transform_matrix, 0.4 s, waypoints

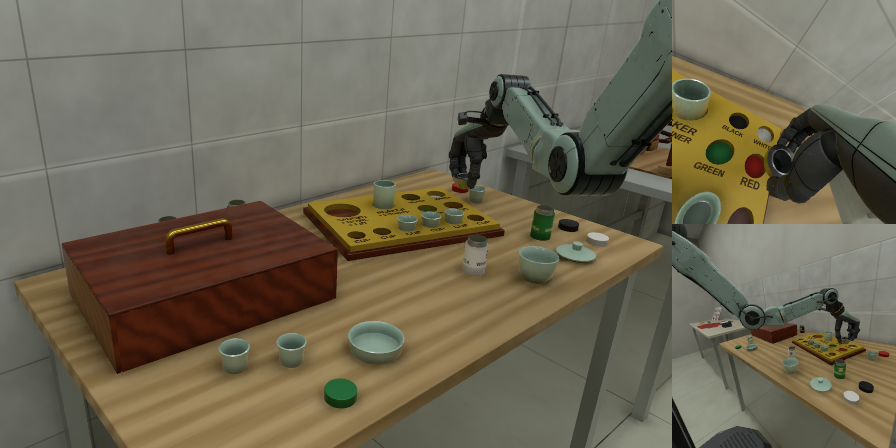R 662 -402 108, 2 -1 -100, 85 -53 2, 50, tips 20 20 148, 31 89 150, 9 89 150, -14 51 68. Base. Camera -96 771 555, 66 -64 -40, -69 -72 3
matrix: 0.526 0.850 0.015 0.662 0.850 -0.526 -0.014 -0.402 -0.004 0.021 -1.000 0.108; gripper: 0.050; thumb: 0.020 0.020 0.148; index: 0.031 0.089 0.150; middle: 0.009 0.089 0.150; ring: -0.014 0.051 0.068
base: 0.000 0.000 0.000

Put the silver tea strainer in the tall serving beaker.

matrix: 0.485 0.874 0.020 0.767 0.874 -0.485 -0.009 -0.278 0.002 0.022 -1.000 0.139; gripper: 0.035; thumb: 0.021 0.032 0.147; index: 0.031 0.083 0.149; middle: 0.008 0.082 0.148
